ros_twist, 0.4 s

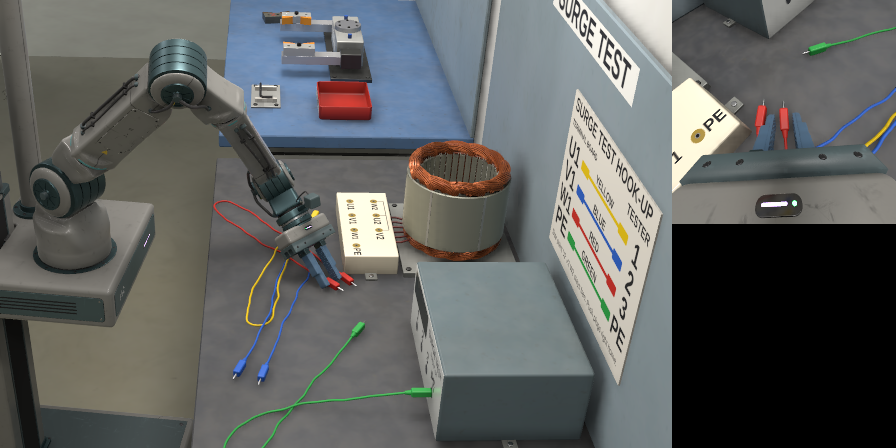R 580 -29 16, 57 -45 -69, -62 -78 -1, 24. Base. Camera 676 -1637 1115, -5 85 -52, 100 8 5

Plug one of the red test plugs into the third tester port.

twist: {linear: {x: 0.000, y: 0.000, z: -0.003}, angular: {x: 0.01, y: 0.01, z: 0.00}}
gripper: {position: 0.000}
cmd_vel: {linear: {x: 0.000, y: 0.000}, angular: {z: 0.000}}
